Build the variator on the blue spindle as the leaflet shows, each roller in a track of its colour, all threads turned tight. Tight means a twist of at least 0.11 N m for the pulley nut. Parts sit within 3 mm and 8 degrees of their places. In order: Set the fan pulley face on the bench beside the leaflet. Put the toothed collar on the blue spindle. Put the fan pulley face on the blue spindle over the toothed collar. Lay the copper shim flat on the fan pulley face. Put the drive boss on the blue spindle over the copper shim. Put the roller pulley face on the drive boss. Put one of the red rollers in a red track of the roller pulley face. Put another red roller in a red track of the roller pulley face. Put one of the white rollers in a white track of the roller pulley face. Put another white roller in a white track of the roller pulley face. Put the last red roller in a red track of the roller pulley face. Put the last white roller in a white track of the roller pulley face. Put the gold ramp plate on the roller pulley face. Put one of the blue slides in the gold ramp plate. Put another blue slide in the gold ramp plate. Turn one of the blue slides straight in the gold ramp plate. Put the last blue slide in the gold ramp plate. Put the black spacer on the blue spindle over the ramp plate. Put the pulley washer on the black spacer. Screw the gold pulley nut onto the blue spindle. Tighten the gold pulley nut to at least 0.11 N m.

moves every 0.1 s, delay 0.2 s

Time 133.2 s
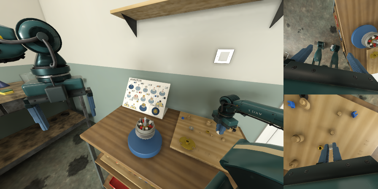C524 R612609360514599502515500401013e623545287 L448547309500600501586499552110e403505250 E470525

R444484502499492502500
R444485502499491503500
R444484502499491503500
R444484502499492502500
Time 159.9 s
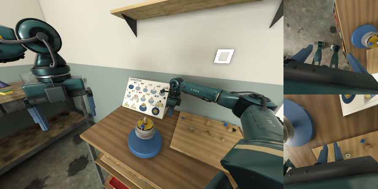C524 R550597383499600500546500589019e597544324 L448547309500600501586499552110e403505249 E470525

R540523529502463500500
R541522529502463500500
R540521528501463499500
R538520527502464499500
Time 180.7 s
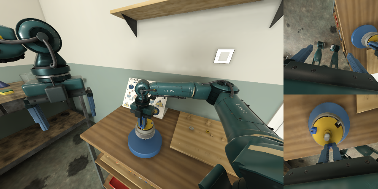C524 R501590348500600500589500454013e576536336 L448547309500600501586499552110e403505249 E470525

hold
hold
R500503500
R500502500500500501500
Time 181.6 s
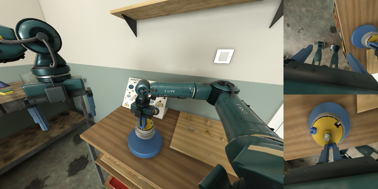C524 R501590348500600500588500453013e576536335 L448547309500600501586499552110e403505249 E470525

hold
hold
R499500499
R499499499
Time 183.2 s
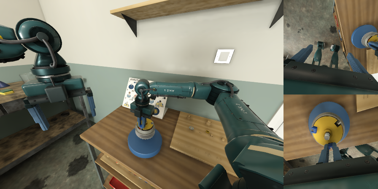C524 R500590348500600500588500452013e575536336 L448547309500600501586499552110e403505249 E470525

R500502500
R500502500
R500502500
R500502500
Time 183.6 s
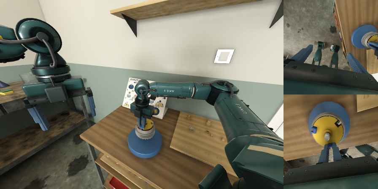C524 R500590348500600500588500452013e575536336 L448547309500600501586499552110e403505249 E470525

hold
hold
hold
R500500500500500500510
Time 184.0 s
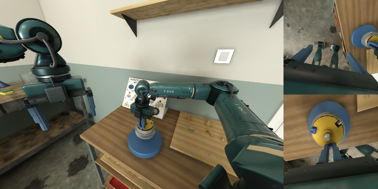C524 R500591348500600500588500452013e575536336 L448547309500600501586499552110e403505249 E470525

R500500500500500500506
hold
hold
R500493500e501494499
R500480500e501488498
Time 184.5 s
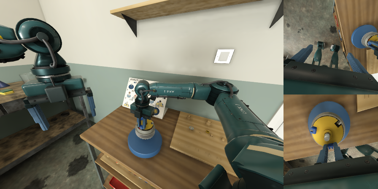C524 R500591348500600500588500452019e575536336 L448547309500600501586499552110e403505249 E470525

R506469501501500500500
R517466504501499499500
R531477508502499499500
R544496511503498499500
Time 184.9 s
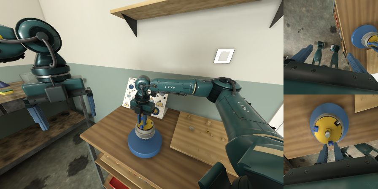C524 R501584348500600500588500452019e576532335 L448547309500600501586499552110e403505249 E470525

R552510513504498498500
R554515513504497498500
R553514513504497498500
R553514514504498498500
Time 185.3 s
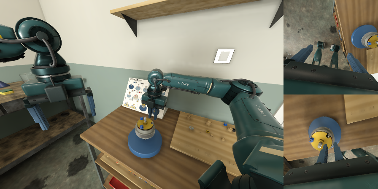C524 R517580353501600504589501454019e589534329 L448547309500600501586499552110e403505249 E470525

R554514514504498498500
R554514514504498498500
R553514514504498498500
R553514514504498497500
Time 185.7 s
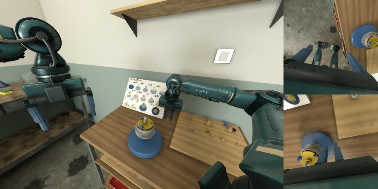C524 R540585359504599510590501457019e604540318 L448547309500600501586499552110e403505249 E470525

R554514514504498497500
R554513514504498498500
R554513514505498498500
R553514514505497498500e512508474
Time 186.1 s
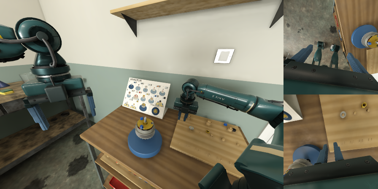C524 R562591365507599515592500460019e614545306 L448547309500600501586499552110e403505249 E470525

R554514514505497498500e509510478
R554513514504498498500
R554513514504498498500
R554514514505498498500
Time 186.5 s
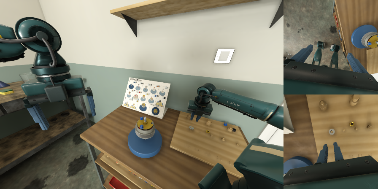C524 R584597371508597521593500464019e620548295 L448547309500600501586499552110e403505249 E470525

R554513514505498498500
R554513514505498498500
R554513514505498498500e501502497
R554513514505498498500e499505502
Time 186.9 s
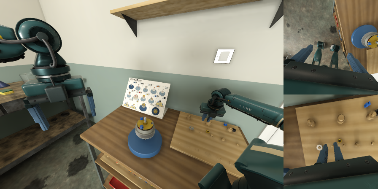C524 R607602377509596527594500467019e622549290 L448547309500600501586499552110e403505249 E470525

R554513514504498498500
R553513515505498498500
R553514514505498498500
R552513514505498498500
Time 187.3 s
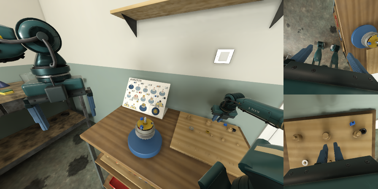C524 R629608384510594532595500470019e622550290 L448547309500600501586499552110e403505249 E470525

R545512512
R533511509503499499500
R520507507
R509503503501500499500
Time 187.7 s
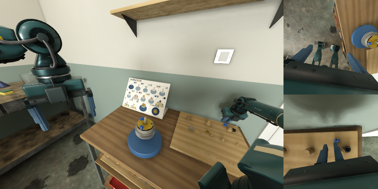C524 R651614389510592538596501473019e616548302 L448547309500600501586499552110e403505249 E470525

hold
hold
hold
R499507501500496499504
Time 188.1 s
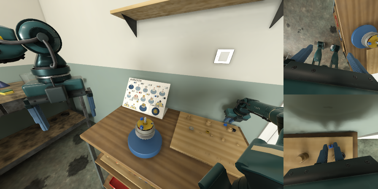C524 R655616391510591539596500474019e615548304 L448547309500600501586499552110e403505249 E470525

R498513502501493499500
R499515501500494499500
R500512500
R501507500
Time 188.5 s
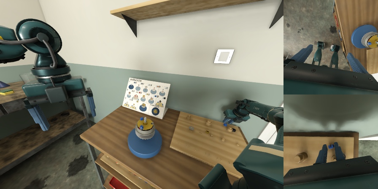C524 R654619391509591540598500478023e614548305 L448547309500600501586499552110e403505249 E470525

hold
hold
hold
R499500500500500500485
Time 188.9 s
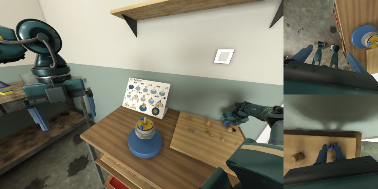C524 R654622391508591540598500481023e612548308 L448547309500600501586499552110e403505249 E470525

hold
R500500500
hold
R497497499
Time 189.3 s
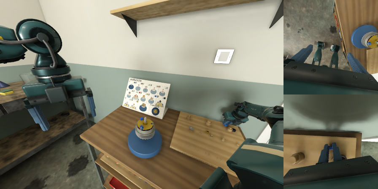C524 R654622391508591540598500481013e612548308 L448547309500600501586499552110e403505249 E470525

R491488498500501501500
R482483497500504501500
R469483494500508501500e518501467
R458485492500511500500
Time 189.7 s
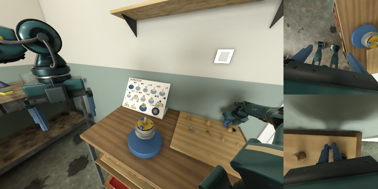C524 R652620391508591540598500480013e615548305 L448547309500600501586499552110e403505249 E470525

R452485489499513500500
R449486489499514501500
R448487489499514501500
R448488489499514501500
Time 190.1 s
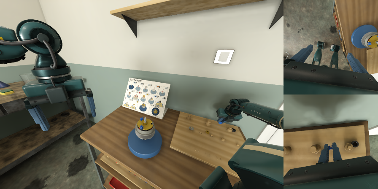C524 R638613387514591539594500466013e621548292 L448548309500600501586499552110e403505250 E470525

R447488489499514501500e499501502
R448488488499514501500e498502506
R448487489499514501500
R448487489499514501500
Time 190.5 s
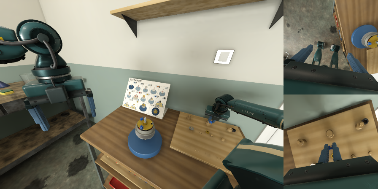C524 R617608382522591535585500448013e622547290 L448547309500600501586499552110e403505250 E470525

R448487488498514500500
R448487488498514500500
R448487489499515500500
R449487489499515501500
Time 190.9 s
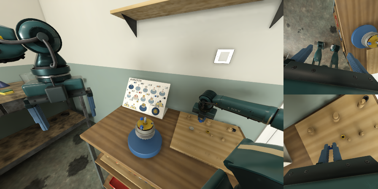C524 R595601377528591530573500432013e619546296 L448547309500600501586499552110e403505249 E470525

R449487488499514500500
R449487488499514500500
R449487488499515500500e472491535 Le500499500
R449486489499515500500e469488534
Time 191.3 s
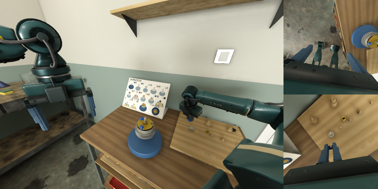C524 R571595371535591523555500417013e609544312 L448547309500600501586499552110e403505249 E470525

R449485489500514500500e465488533
R449487488500514500500
R449487489500515500500
R448486489499515500500e458486526
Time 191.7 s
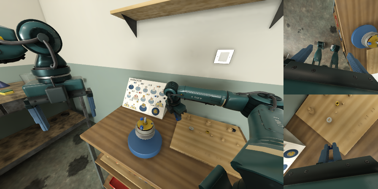C524 R553590367538591516540500408013e599541322 L448547309500600501586499552110e403505249 E470525

R448486488499514501500e455477522
R448486488500514501500e453470517
R450487489500514500500e452467512
R455490490500513500500e455469507
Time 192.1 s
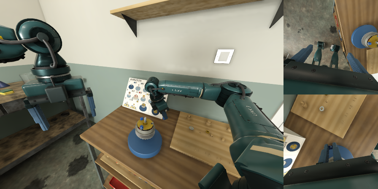C524 R529584361541591507518500402013e576532335 L448547309500600501586499552110e403505249 E470525

R470501494500509500500e470478502
R487511497e485489500
R497510500e496497500
R500504500500500501500e500499500
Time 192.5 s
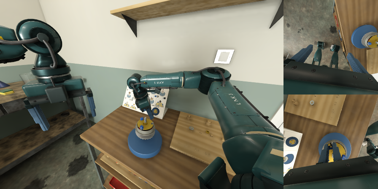C524 R513581357542591502503500400013e564523336 L448547309500600501586499552110e403505249 E470525

hold
hold
hold
R506501500 Le502504500
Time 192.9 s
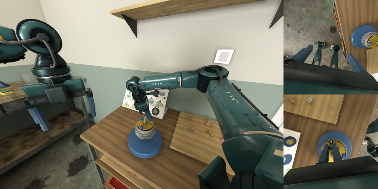C524 R513584357541591501502500400013e562522336 L448547309500600501586499552110e403505249 E470525

R511503500
R509506500
R503507500
R500508500
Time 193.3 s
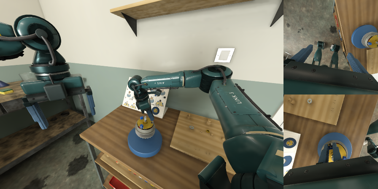C524 R515583357541591501502500400013e565522335 L448546309500600501586499552110e403504249 E470525

R501506500
R502504500
R502504500
hold
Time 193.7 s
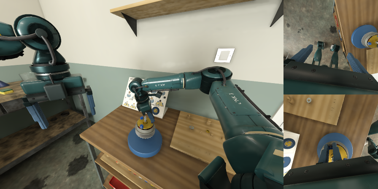C524 R516586357541591501502500400013e565523336 L448546309500600501586499552110e403504249 E470525

hold
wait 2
R500501499
hold
R500502499
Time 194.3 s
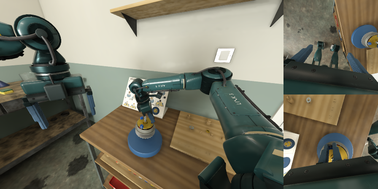C524 R516587357541591501502500400013e566523336 L448546309500600501586499552110e403504249 E470525

hold
R500502500
R500502500
hold
